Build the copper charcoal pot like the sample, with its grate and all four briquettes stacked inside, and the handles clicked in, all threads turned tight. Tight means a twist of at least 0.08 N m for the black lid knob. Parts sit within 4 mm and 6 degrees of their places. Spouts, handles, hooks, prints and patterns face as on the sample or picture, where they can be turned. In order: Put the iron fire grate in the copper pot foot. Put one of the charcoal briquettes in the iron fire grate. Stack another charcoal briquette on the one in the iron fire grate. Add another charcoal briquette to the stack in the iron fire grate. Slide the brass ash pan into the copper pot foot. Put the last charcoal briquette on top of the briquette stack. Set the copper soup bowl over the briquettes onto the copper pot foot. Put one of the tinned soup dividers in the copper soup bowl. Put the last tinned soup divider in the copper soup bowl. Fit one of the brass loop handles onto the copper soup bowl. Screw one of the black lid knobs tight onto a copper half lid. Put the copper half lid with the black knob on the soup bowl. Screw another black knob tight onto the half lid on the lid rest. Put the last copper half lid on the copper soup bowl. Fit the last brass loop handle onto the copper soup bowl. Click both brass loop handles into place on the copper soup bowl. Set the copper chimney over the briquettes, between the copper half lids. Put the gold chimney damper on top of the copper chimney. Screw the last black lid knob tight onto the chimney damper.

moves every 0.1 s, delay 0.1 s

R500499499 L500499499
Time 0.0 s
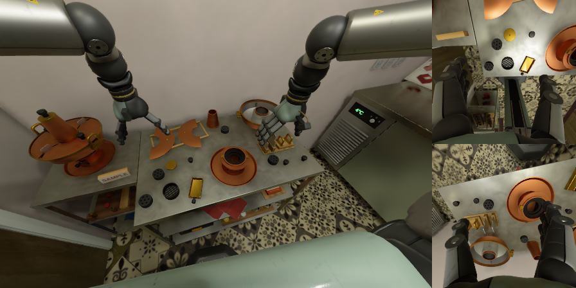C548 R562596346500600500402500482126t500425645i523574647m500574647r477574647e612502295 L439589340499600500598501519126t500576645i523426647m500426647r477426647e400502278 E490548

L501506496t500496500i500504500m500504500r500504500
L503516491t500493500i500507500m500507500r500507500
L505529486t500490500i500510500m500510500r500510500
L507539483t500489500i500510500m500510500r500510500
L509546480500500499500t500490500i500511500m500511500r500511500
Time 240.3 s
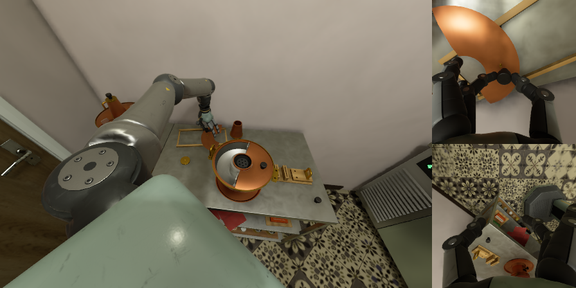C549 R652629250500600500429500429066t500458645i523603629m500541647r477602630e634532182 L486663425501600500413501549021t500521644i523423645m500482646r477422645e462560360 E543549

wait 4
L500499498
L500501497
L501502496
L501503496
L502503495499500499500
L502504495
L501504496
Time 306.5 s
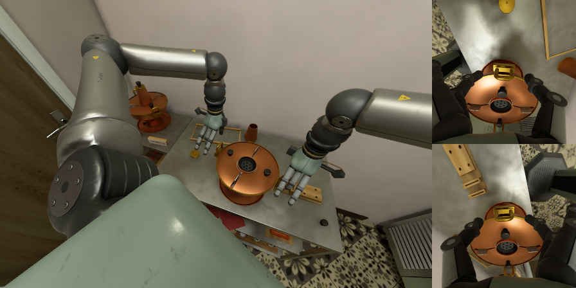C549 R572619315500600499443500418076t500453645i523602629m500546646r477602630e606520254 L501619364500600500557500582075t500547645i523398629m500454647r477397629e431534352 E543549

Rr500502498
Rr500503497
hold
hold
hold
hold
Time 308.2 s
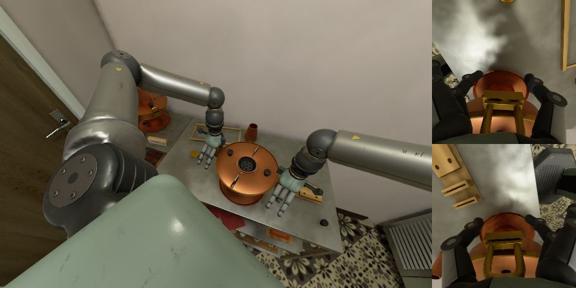C549 R572648314500600500443500418076t500452645i523602629m500546646r477600631e608539259 L501648364500600499557500582076t500547645i523398629m500454647r477397629e435544355 E543549

hold
L500500499
hold
hold
hold
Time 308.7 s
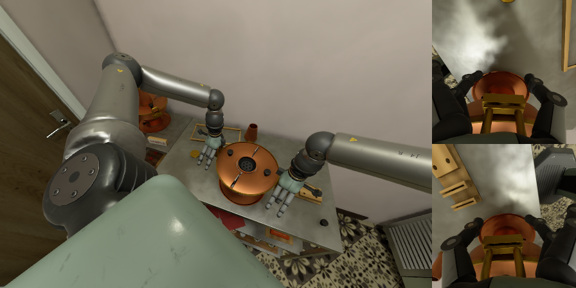C549 R572649314500600500443500418076t500452645i523602629m500546646r477600631e607539259 L501649365501600500557499582076t500547645i523398629m500454647r477397629e435544355 E543549

R500500499 L499501498
R501503499 L499504498
R500506499 L500506498
R500507499 L499508499
R500507499 L499511499
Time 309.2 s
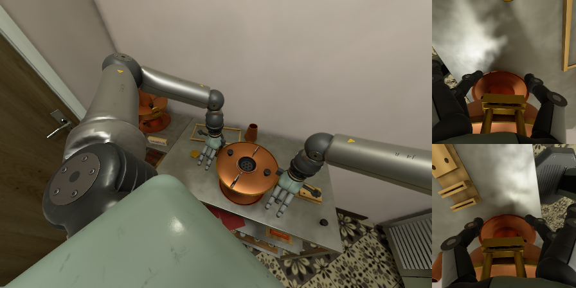C548 R572650315500600501443501418076t500452645i523602629m500546646r477600631e607540261 L501650365502600500557499582076t500547645i523398629m500454647r477397629e435545355 E543549

R501508499 L499512499
R501511498 L498514499
R501513499 L497515498
R501515499 L497516498
R501517498 L497517499
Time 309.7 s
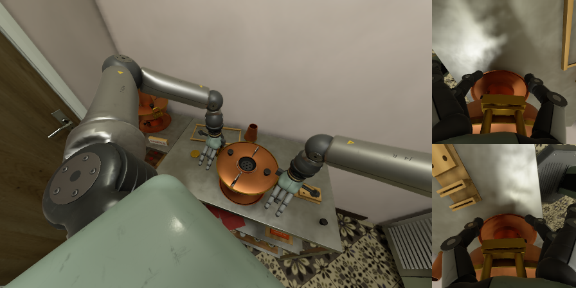C548 R573651316499600502443501418076t500452645i523602629m500546646r477600631e608541262 L502650366504600500557498582076t500547645i523398629m500454647r477397629e435546357 E543549

hold
R501518497 L496518499
R502519497
R502519497 L496518499
hold
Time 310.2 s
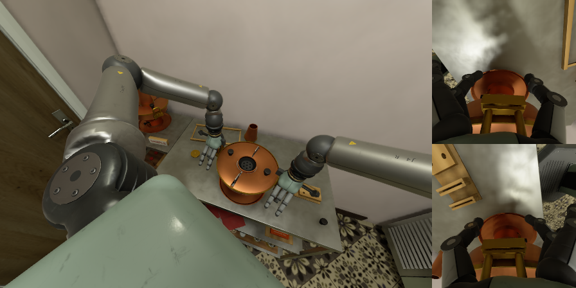C548 R573651317497600504443502418076t500452645i523602629m500546646r477600631e609542262 L503650367504600499557498582076t500547645i523398629m500454647r477397629e435546357 E543549

hold
R502520497
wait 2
R502508497 L496508499
R502496497495501497500 L496496500502500506500
R501478498495501496500 L498479500502500506500
R500461499496500497500 L500463498502500504500
R496456499 L502459493502500503500
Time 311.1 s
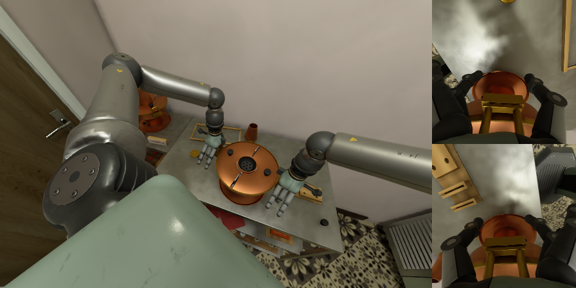C549 R572645314500600499442499418076t500452645i523602629m500546646r477600631e606535258 L501644365499600499557501582076t500547645i523398629m500454647r477397629e434542353 E543549

R493465500498500498500 L505467491
R491479505 L510480492501500502500
R490491510 L512491494
R494498507 L509498496
hold
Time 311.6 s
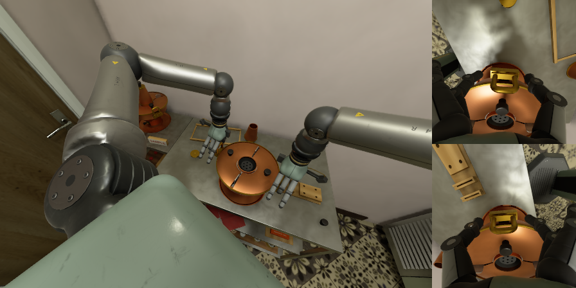C549 R569632318503600496442498418076t500452645i523602629m500546646r477600631e601530262 L505632362496600502557501582076t500547645i523398629m500454647r477397629e439538355 E543549

L500499497
hold
hold
hold
L501501500
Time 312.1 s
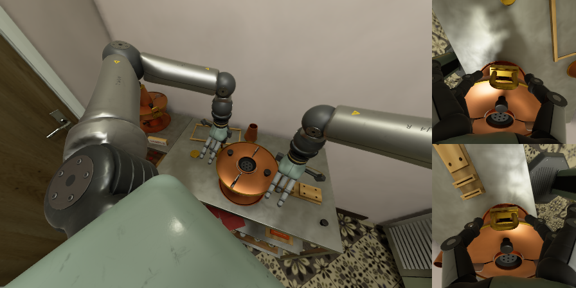C549 R568632318503600496442499418076t500452645i523602629m500546646r477600631e601530262 L505632362496600502557501582076t500547645i523398629m500454647r477397629e439538355 E543549

R501501499
hold
L500500498
hold
hold
R500500499t500503500m500496500r500502498 Lt500496500m500503500
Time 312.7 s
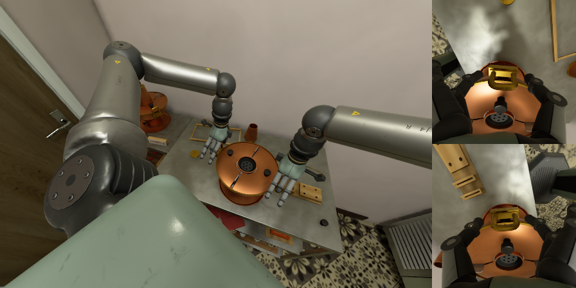C549 R569632318503600496442498418076t500452645i523602629m500546646r477600631e601530262 L505632362496600501557501582076t500547645i523398629m500454647r477397629e439538355 E543549

Rt500506500m500493500 Lt500493500m500506500
Rt500510500m500490500 Lt500489500m500510500
Rt500511500m500489500 Lt500488500m500511500
Rt500511500m500488500r500503497 Lt500489500m500512500
Rt500511500m500488500 Lt500489500m500512500
